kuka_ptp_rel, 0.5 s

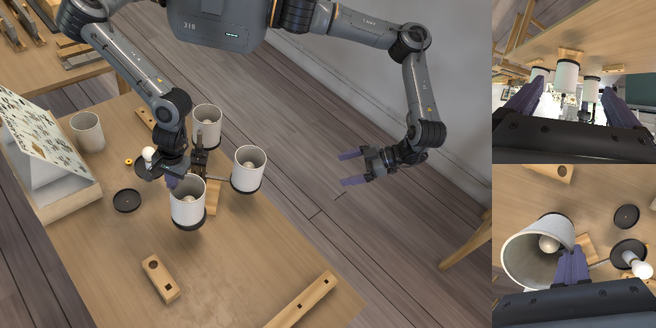R joints 101 3 -119 83 -63 15 1, 498 -6 293, 0 -1 -100, -18 -98 1, 3. L joints 105 93 -129 83 -72 53 -6, 312 499 310, 7 -78 -62, 100 9 0, 94. Torso joints 521. Base. Camera 1064 212 1145, -63 -2 -77, -18 98 12

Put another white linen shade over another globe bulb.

R: PTP_REL {A1 -1.98, A2 -1.02, A3 -0.66, A4 -1.60, A5 1.17, A6 -0.75, A7 -0.70}
R: GRIP(0.0)
L: PTP_REL {A1 0.00, A2 0.08, A3 0.02, A4 0.01, A5 -0.13, A6 -0.05, A7 -0.11}
L: GRIP(94.0)
